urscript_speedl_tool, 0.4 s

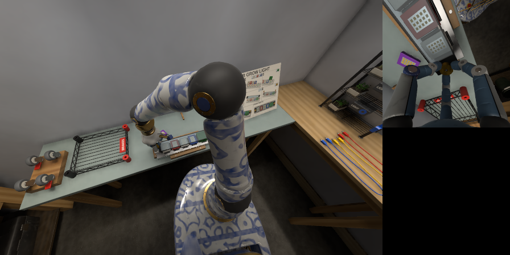R -183 598 306, -1 100 0, -64 0 -77, 21, tips 0 -18 145, 17 9 145, -16 9 145. Base. Camera 672, 0 81 58, 100 0 0

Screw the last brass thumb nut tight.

speedl(in_tool([0.001, -0.001, 0.000, 0.01, 0.00, 2.02]), a=5)
rq_move(244)
set_thumb([0.000, 0.000, 0.000])
set_index([0.000, 0.000, 0.000])
set_middle([0.000, 0.000, 0.000])
set_base([0.000, 0.000, 0.000])
